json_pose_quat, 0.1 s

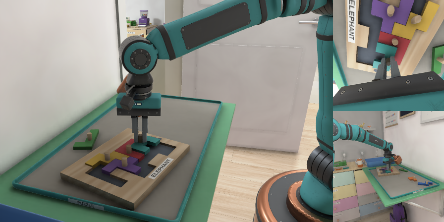R 712 224 49, 1 0 -100, 100 8 1, 12. Camera 579 888 416, 8 -91 -40, -100 -9 0
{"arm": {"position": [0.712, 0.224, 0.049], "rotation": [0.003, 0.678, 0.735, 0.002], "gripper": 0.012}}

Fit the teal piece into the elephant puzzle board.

{"arm": {"position": [0.712, 0.225, 0.046], "gripper": 0.000}}
